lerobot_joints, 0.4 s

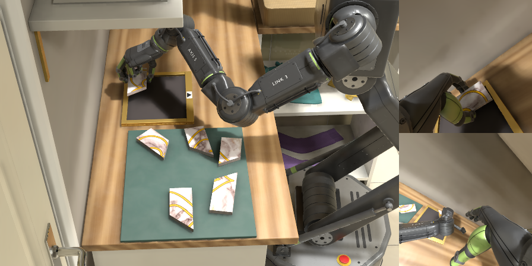R joints 122 15 -79 98 -93 100 -97, 425 18 367, 0 0 -100, 100 0 0, 96, tips 15 -12 123, 21 106 124, 4 106 125, -13 107 122, -28 104 102. L joints 53 10 -53 85 10 -87 57, 602 45 46, 12 2 -99, -98 -14 -12, 49, tips 15 -14 124, 24 -77 125, 6 -77 125, -10 -43 56, -22 -42 51. Torso joints 381. Base. Camera 288 1382 1085, 7 -73 -68, -100 -9 -1
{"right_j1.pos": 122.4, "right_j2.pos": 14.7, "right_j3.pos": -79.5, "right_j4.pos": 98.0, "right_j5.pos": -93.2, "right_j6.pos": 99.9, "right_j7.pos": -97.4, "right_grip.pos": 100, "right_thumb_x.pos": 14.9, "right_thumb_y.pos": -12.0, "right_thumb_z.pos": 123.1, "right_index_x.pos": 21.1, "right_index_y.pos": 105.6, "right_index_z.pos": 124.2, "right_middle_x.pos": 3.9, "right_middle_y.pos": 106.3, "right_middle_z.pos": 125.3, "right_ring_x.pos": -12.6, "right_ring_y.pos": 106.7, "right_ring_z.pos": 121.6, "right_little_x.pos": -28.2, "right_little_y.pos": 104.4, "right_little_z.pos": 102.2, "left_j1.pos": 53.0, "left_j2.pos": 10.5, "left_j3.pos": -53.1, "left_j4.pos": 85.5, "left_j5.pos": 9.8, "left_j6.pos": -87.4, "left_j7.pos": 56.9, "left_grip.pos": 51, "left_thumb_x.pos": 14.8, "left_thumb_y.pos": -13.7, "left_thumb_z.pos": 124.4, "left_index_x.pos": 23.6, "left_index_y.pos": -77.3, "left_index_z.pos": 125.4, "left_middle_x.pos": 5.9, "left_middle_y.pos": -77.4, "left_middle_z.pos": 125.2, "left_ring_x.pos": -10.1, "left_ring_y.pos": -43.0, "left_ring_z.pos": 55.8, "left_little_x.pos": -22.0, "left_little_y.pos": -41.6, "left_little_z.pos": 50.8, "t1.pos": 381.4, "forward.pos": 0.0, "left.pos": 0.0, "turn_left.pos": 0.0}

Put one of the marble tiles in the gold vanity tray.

{"right_j1.pos": 122.4, "right_j2.pos": 14.7, "right_j3.pos": -79.5, "right_j4.pos": 98.0, "right_j5.pos": -93.2, "right_j6.pos": 99.9, "right_j7.pos": -97.4, "right_grip.pos": 100, "right_thumb_x.pos": 14.9, "right_thumb_y.pos": -12.0, "right_thumb_z.pos": 123.1, "right_index_x.pos": 21.1, "right_index_y.pos": 105.6, "right_index_z.pos": 124.2, "right_middle_x.pos": 3.9, "right_middle_y.pos": 106.3, "right_middle_z.pos": 125.3, "right_ring_x.pos": -12.6, "right_ring_y.pos": 106.7, "right_ring_z.pos": 121.6, "right_little_x.pos": -28.2, "right_little_y.pos": 104.3, "right_little_z.pos": 102.2, "left_j1.pos": 52.8, "left_j2.pos": 10.7, "left_j3.pos": -53.0, "left_j4.pos": 85.8, "left_j5.pos": 9.9, "left_j6.pos": -87.4, "left_j7.pos": 56.9, "left_grip.pos": 35, "left_thumb_x.pos": 15.3, "left_thumb_y.pos": -28.9, "left_thumb_z.pos": 122.4, "left_index_x.pos": 23.5, "left_index_y.pos": -69.3, "left_index_z.pos": 124.5, "left_middle_x.pos": 5.6, "left_middle_y.pos": -69.1, "left_middle_z.pos": 123.4, "left_ring_x.pos": -10.2, "left_ring_y.pos": -43.3, "left_ring_z.pos": 55.7, "left_little_x.pos": -21.3, "left_little_y.pos": -40.8, "left_little_z.pos": 51.5, "t1.pos": 381.4, "forward.pos": 0.0, "left.pos": 0.0, "turn_left.pos": 0.0}
